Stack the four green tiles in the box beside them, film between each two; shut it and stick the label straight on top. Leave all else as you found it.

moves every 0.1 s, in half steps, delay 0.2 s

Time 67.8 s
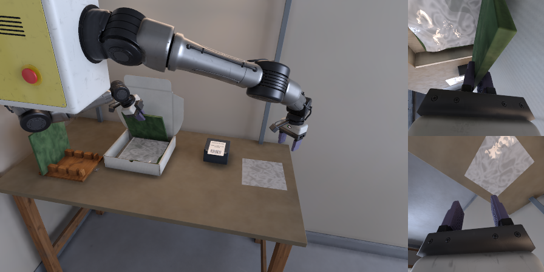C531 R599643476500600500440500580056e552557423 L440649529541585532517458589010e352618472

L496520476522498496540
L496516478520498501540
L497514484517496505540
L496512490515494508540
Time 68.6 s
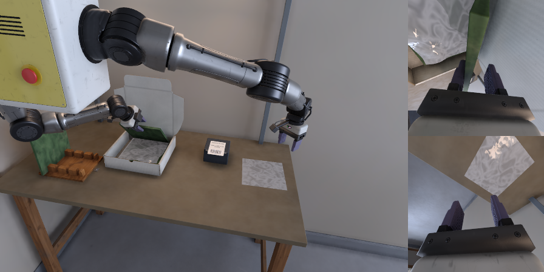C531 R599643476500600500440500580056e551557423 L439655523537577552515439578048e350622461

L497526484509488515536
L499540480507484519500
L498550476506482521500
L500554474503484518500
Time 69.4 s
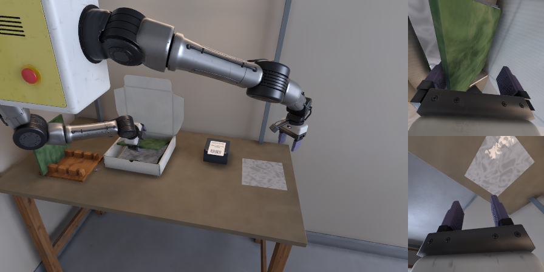C531 R599643476500600500440500580056e552557423 L438671515513576563515435575094e359623452

L499532492494498501500
L499520492488500504500
L498512490483500505500
L498510490480500503500
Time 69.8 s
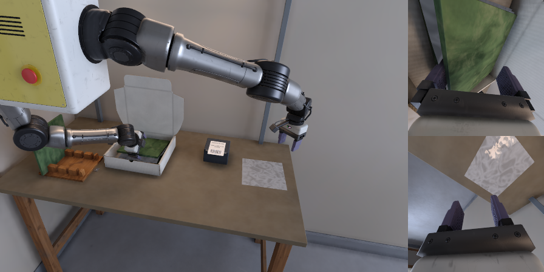C531 R599643476500600500440500580056e552557423 L437679512512579561515438577094e360623450

L498508490478500504500
L498506490479500506500
L500490490479500506500
L499464492478500504500
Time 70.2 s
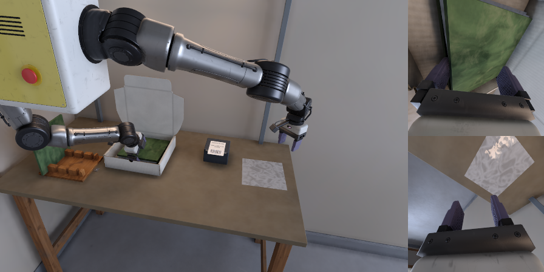C531 R599643476500600500440500580056e552557423 L437682510510586550516449584094e361623451

L499442494478500504500
L495438493481500505500
L499446494485500505500
L499464496490500502500
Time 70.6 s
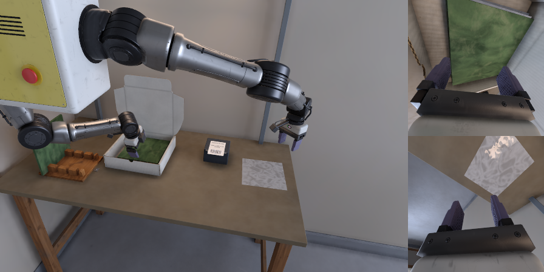C531 R599643476500600500440500580056e552557423 L437672508507593536518464592094e362622452

L500480498494500501500
hold
hold
hold
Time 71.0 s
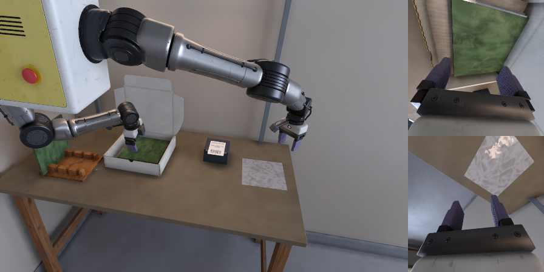C531 R599643476500600500440500580056e551557423 L437666507506595531518469593094e363622453

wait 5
R500504500 L500498500
R500512500e500508502 Le500512498
R500518500e502516500 Le500520500
R500522500e502522498 L500500498e500526500
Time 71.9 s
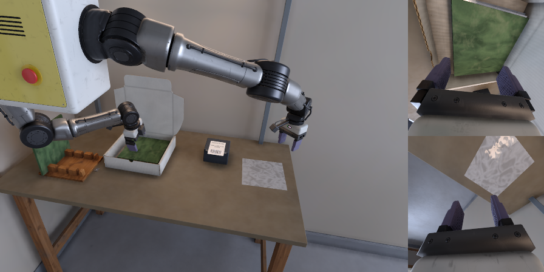C531 R599643476500600500440500580056e551558423 L437666507506595531518469593094e363623453

R500526500e500526498 Le500526502
R500532500e500532500 Le502532502
R500536500e500536500 Le503536504
R500538500e500538500 Le503538504
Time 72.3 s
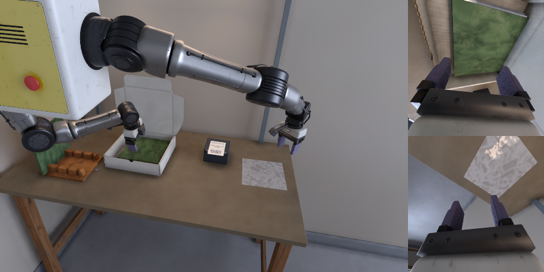C531 R599649476500600500440500580056e552564423 L437666507506595531518469593094e363629453

R500540500e500540500 L500498500e505538505
R500542500e500542500 Le505540505
R500544500e500544500 Le507540507
R500544500e500544500 Le507540507
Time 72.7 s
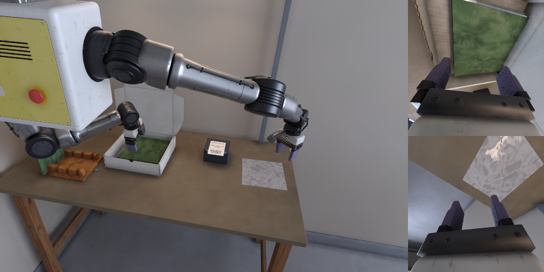C531 R599656476500600500440500580056e552570423 L437666507506595531518469593094e364635453

R500544500e500542500 Le507540507
R500542500e500542498 Le509540507
R500538500e502540498 Le510540509
R502534500e502536498 L500502500e510536509
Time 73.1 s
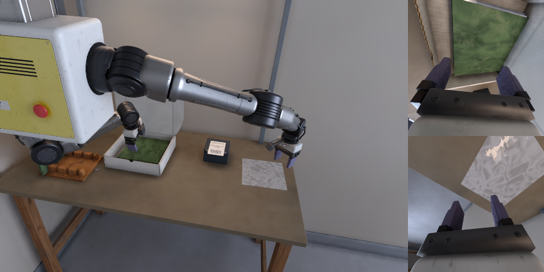C531 R599665476500600500440500580056e551579423 L437666507506595531518469593094e365643455

R502532500e500532500 Le507530507
R500528500e500528500 Le507524505
R498524500e500522500 Le505518505
R500518500e500516500 L500502500e505514503
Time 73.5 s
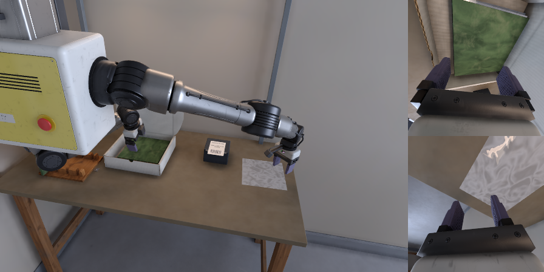C531 R600674476500600500440500580056e552589423 L437666507506595531518469593094e367652457

R500510500e500512500 Le502510502
R500506500
R500502500
hold
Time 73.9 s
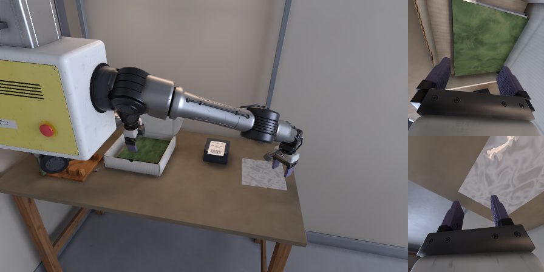C531 R599677476500600500440500580056e552591423 L437666507506595531518469593094e368654457

hold
hold
R500512500
R500528500
R500552500
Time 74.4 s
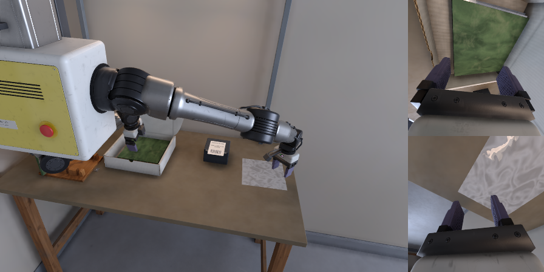C531 R600677476500600500440500580056e551592423 L437666507506595531518469593094e368654457

R502566500
R500562500
R500548500500498498500
R502532500
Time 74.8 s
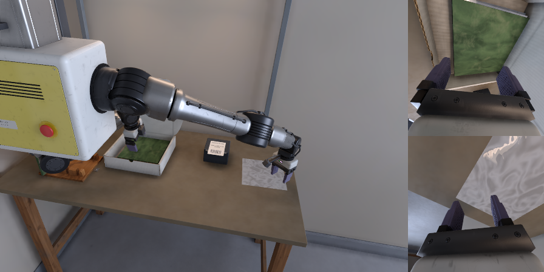C531 R600688476499600500440500580056e547601430 L437666507506595531518469593094e368654457

R502520500
R500512500
R500508500
R500506500500500500490
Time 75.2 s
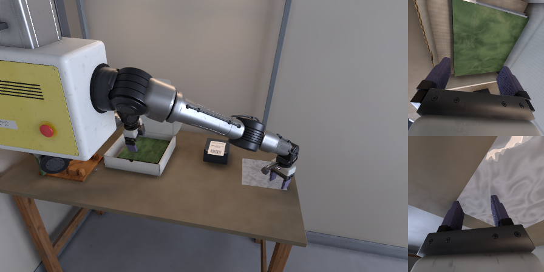C531 R600695476500600500439500579056e545605433 L437666507506595531518469593094e368654457

R498506500500500500490
R498506500500500500490
hold
hold
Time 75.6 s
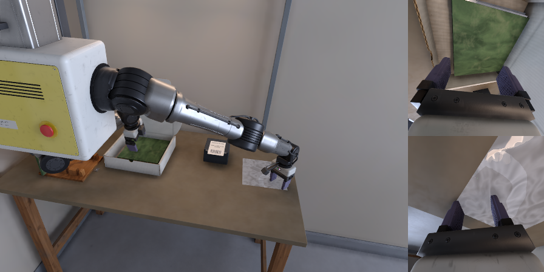C531 R600695476500600500439500580056e544606434 L437666507506595531518469593094e368654457

R496506501500500500490
R496506499500500500490
R496506499500500500490
R496506499500500500490
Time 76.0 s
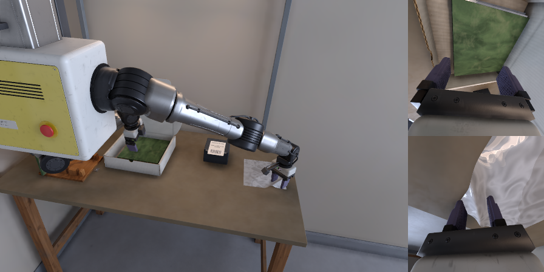C531 R600695476500600500440500580037e544606434 L437666507506595531518469593094e368654457

R496506501500500500490
R496506501500500500490
R496506501500500500490
R496506499500500500491
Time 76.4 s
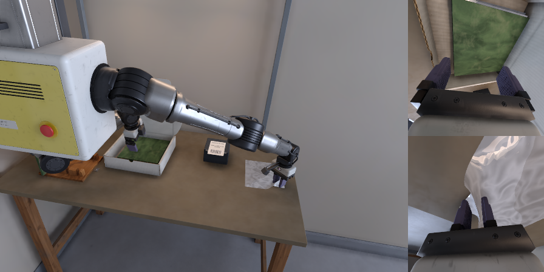C531 R600695476500600500440500580018e544606434 L437666507506595531518469593094e368654457

R496506499500500500495
hold
hold
hold
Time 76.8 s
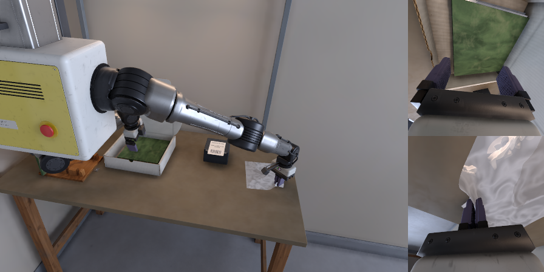C531 R600695476500600500440500580002e544606434 L437666507506595531518469593094e368654457

hold
hold
hold
hold
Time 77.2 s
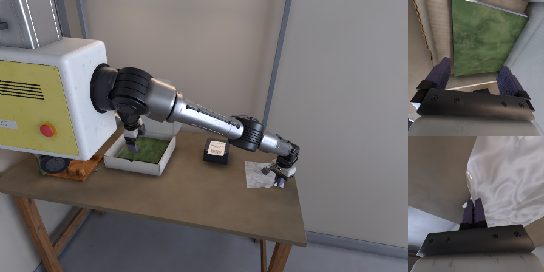C531 R600695476500600500440500580002e544606434 L437666507506595531518469593094e368654457

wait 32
R496500501
R494492501
R490470502500502500500
R484448503502504500500
R470430505502506502500
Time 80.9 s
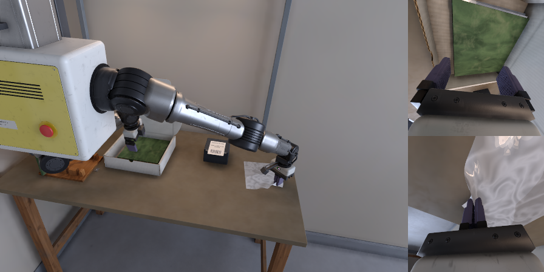C531 R599692476500600500440500580002e546603431 L437666507506595531518469593094e368654457

R455420508505508503500
R445414509505508503500
R447414509505510503500
R453422510505510503500
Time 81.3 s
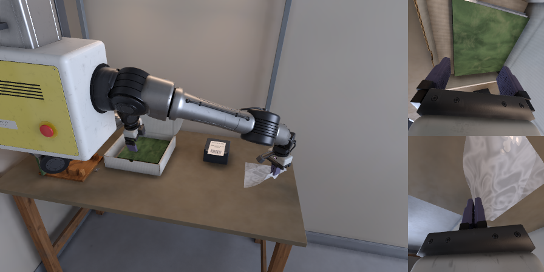C531 R592678477500600503444498583002e552592421 L437666507506595531518469593094e368654457

R461436509505508503500
R471454507
R483472505500502502500
R492488503500502502500
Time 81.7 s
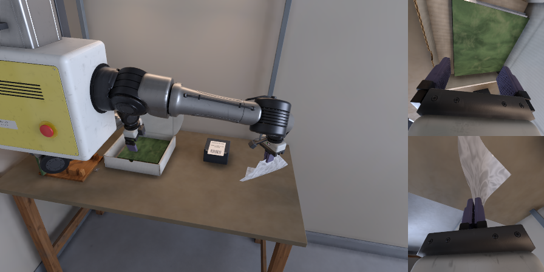C531 R583663479498600506449494586002e555578412 L437666507506595531518469593094e368654457

R496496501
hold
hold
hold
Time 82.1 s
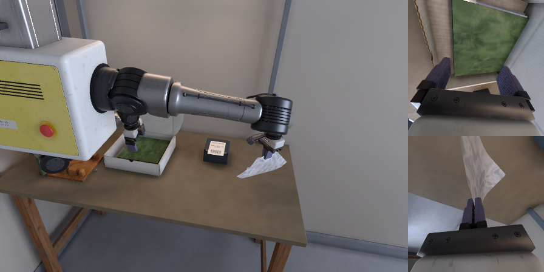C531 R581661480498600506450494586002e555576410 L437666507506595531518469593094e368654457

hold
R502500500
hold
hold
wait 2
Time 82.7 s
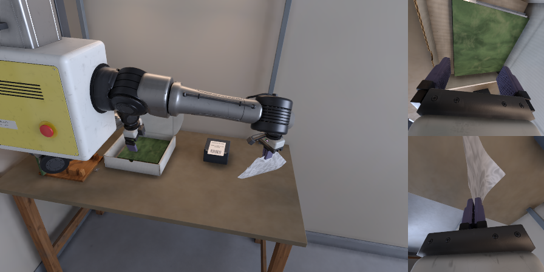C531 R581661479498600506450494586002e555576410 L437666507506595531518469593094e368654457

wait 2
R500500498
R500498498
R500492500e500490502 Le498494498
R500486500e500484502 L500502500e495488497
R502480502e500478500 Le493482495
R500476500e500476500 Le493478493
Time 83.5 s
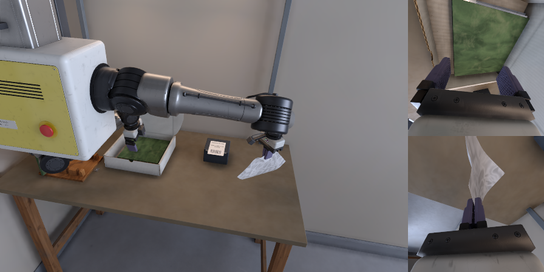C531 R581660479498600506450494586002e555574411 L437666507506595531518469593094e367653457

R500470500e500470500 Le493474493
R500468500e500466500 Le491470493
R500464500e500462500 Le491466493
R500462500e500460500 Le490462491
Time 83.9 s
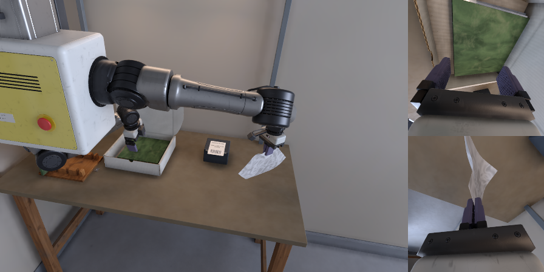C531 R581655479498600506450494586002e555570410 L437667507506595531518469593094e366649456

R500458500e500458500 Le492460491
R500456500e500456500 Le493460493
R500456500e500456500 Le493460495
R500456500e500458500 Le495460495
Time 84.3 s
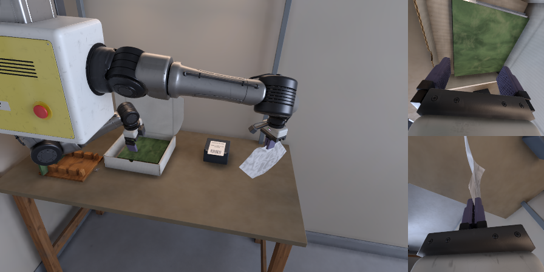C531 R581645479498600506450494586002e555559411 L437667507506595531518469593094e364640454

R500458500e500458500 Le495460495
R500460500e500458500 Le497460496
R500462500e500460500 Le497460496
R500466500e500466500 L500498500e499464496
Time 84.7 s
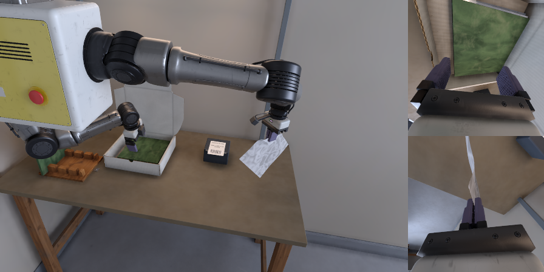C531 R581636479498600506450494586002e555550411 L437667507506595531518469593094e363631453

R500470500e500470500 Le500470498
R500474500e500474500 Le500474500
R500478500e500478500 Le500480500
R500486500e500484500
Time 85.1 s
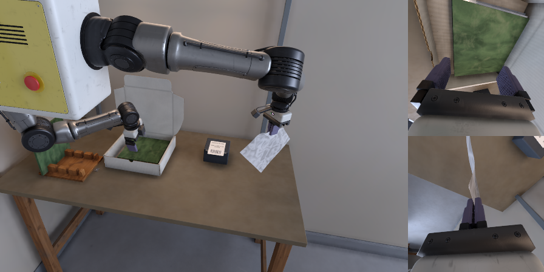C531 R581629479498600506450494586002e555543411 L437667507506595531518469593094e363624453

R500490500 L500498500
hold
hold
hold
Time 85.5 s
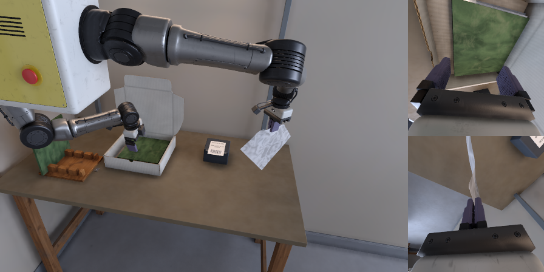C531 R581627479498600506450494586002e555541411 L437667507506595531518469593094e363622453

R485500505 L494492499500496498500
R467500508502504500500 L486482498499488496460
R435500513504508501500 L471466497499478494460
R412500517505510503500 L461454496498472490460
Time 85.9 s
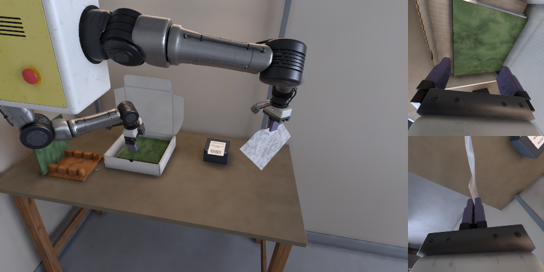C531 R579626480498600506450494586002e555541410 L436665507506595531516469594094e363623452

R394500520505510503500 L453446496498466488500
R390498521505512503500 L448446495498464488460
R390498521507512503500 L446450493498464488460
R390498523507512503500 L440456492500464488500
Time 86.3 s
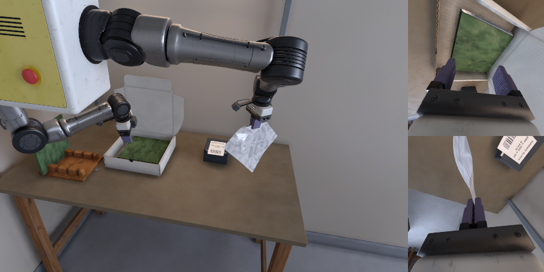C531 R560626483497600509456490589002e555539409 L428655506507595531493470595072e359624447

R388500523507512505500 L432464491500462488500
R388500523505512505500 L425468490498462488500
R390500523505512503500 L423472491498464488500
R388498523507512503500 L422472493498464488500
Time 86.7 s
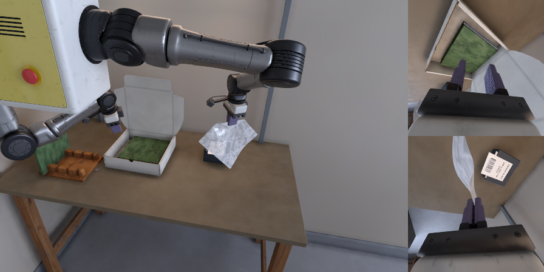C531 R537626488496599514465485592002e555541410 L414647505507594532465472589037e353625438

R389498525507512503500 L421474491498464488500
R393500528507512503500 L421474491498464488500
R395500538507510503500 L419476489498464488500
R398500546507508503500e476564563 L417478490498462488500
